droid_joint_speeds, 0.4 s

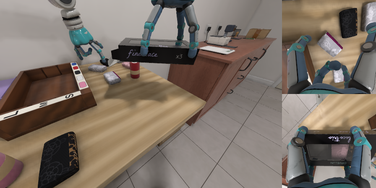R joints 103 36 -87 97 104 -77 35, 432 -47 160, 1 2 -100, 71 70 2, 126, tips 0 -72 122, 72 0 122, 0 72 122, -72 0 122. L joints 85 48 -91 71 -85 62 25, 612 256 66, 20 -6 -98, 95 -24 21, 66, tips 0 97 106, 63 0 123, 0 17 79, -63 0 124. Torso joints 410. Base. Camera 164 3 214, 78 3 -62, 4 -100 0

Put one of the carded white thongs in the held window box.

[0.00, 0.00, 0.00, 0.00, 0.00, 0.00, 0.00, 0.08, 0.000, 0.000, 0.000, 0.000, 0.000, 0.000, 0.000, 0.000, 0.000, 0.000, 0.000, 0.000, 0.00, 0.00, 0.00, 0.00, 0.00, 0.00, 0.00, 0.44, 0.000, 0.000, 0.000, 0.000, 0.000, 0.000, 0.000, -0.015, 0.033, 0.000, 0.000, 0.000, 0.000, 0.000, 0.000, 0.000]
